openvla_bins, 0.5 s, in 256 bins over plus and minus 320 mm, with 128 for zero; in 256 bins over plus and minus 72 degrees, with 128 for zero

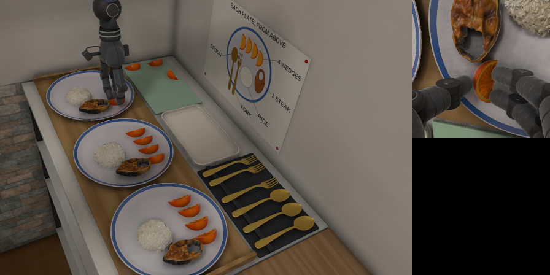R -277 -130 1206, -2 86 51, -50 -45 74, 21, tips 0 -22 176, 15 22 178, -15 21 178. Base. Camera 771, 12 -74 -66

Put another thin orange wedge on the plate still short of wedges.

131 121 124 129 128 128 46 128 127 128 128 128 128 128 128 128 128 128 128
